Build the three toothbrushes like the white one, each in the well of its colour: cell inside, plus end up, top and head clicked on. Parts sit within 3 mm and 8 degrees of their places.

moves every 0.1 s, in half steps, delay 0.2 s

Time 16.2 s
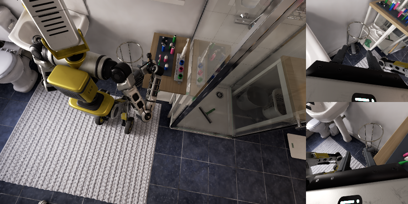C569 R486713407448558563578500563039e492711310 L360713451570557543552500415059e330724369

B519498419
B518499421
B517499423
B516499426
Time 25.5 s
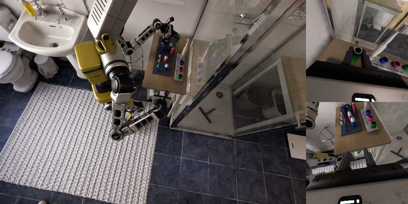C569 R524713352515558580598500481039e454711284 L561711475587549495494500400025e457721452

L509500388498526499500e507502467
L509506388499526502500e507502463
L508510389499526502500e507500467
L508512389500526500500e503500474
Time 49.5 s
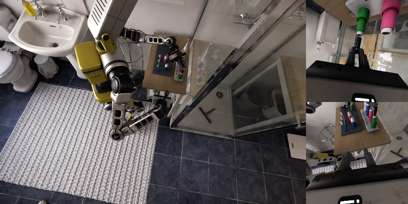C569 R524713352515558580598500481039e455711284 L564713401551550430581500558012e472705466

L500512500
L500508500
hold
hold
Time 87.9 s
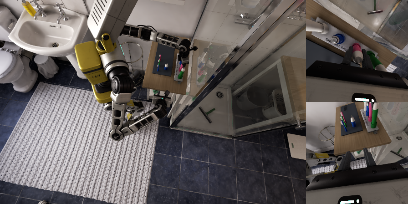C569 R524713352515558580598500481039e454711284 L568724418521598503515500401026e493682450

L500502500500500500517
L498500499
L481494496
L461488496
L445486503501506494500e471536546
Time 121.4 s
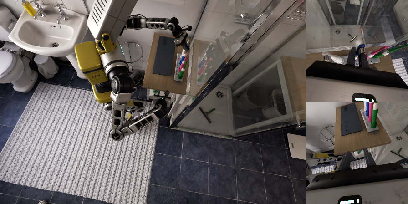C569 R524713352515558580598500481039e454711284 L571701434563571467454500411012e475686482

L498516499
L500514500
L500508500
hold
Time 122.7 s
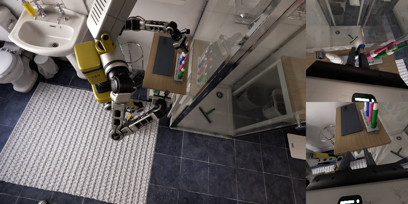C569 R524713352515558580598500481039e454711284 L571708434565569467454501411012e473690481

L499526502
L499510502
L499496502
L500486500
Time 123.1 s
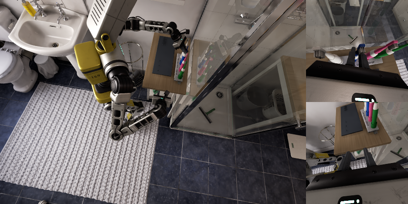C569 R524713352515558580598500481039e454711284 L571708434565568467454501411012e473690482

L501484498
hold
hold
hold
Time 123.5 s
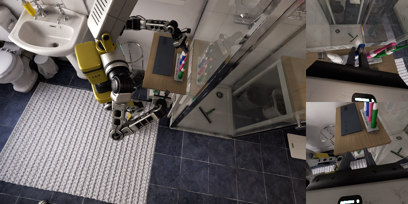C569 R524713352515558580598500481039e454711284 L571706434563571467454500411012e474688481

L500508500
L500516500
hold
L499502502500500500516
hold
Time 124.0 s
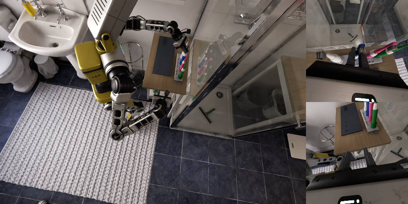C569 R524713352515558580598500481039e454711284 L571707434563571467454500411012e474689481

hold
hold
L497500501
L482494508
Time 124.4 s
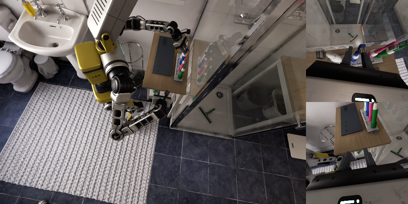C569 R524713352515558580598500481039e454711284 L571708434563571467454500411028e474689481

L465488517498500499510
L446478529498500496500
L431470536496500491518
L424466540494500487500
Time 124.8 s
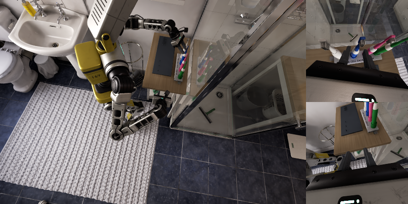C569 R524713352515558580598500481039e454711284 L566706437563570467454500411038e471689484

L427466539492502486511
L438474531494502487500
L451482525494500490503
L468490516495500493500
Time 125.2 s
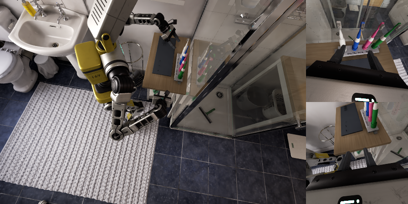C569 R524713352515558580598500481039e454711284 L550698446570562464454500411067e454690496

L481498510
L491500504
L497500501
hold
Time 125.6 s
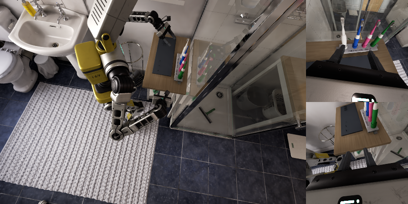C569 R524713352515558580598500481039e454711284 L543697449572558462454500411070e443690500

hold
hold
hold
hold
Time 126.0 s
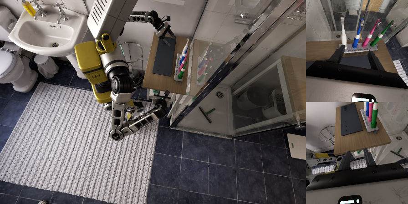C569 R524713352515558580598500481039e454711284 L543697449572558462454500411070e443690500

hold
hold
hold
hold
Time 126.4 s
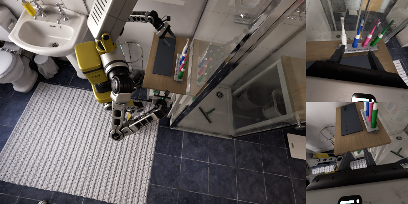C569 R524713352515558580598500481039e454711284 L543697449572558462454500411070e443690500

done
